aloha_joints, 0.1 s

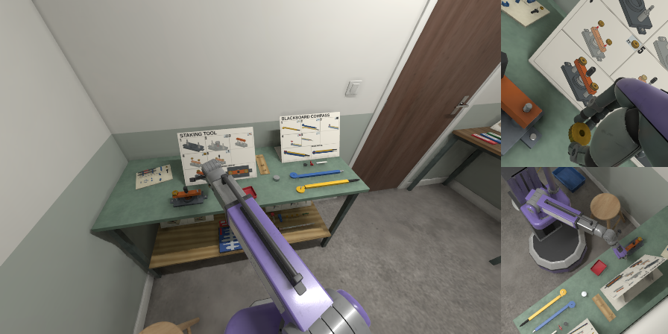R joints -22 92 99 -10 -56 17, 694 252 876, 0 1 -100, 99 14 0, 22, tips 14 28 122, 24 65 123, 6 65 123, -8 29 64, -17 31 56. Torso joints 556. Base. Head -10 41. Camera 39 157 1544, 74 -13 -66, -17 -98 0
[-0.388, 1.608, 0.099, -0.170, -0.982, 0.297, 0.24, 0.014, 0.028, 0.122, 0.024, 0.065, 0.123, 0.006, 0.065, 0.123, -0.008, 0.029, 0.064, -0.017, 0.031, 0.056, 0.556, 0.000, 0.000, 0.000, -0.175, 0.715]

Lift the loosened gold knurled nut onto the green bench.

[-0.400, 1.579, 0.101, -0.271, -0.989, 0.459, 0.07, 0.015, 0.043, 0.118, 0.023, 0.057, 0.121, 0.006, 0.058, 0.120, -0.008, 0.029, 0.062, -0.016, 0.031, 0.057, 0.556, 0.000, 0.000, 0.000, -0.175, 0.714]
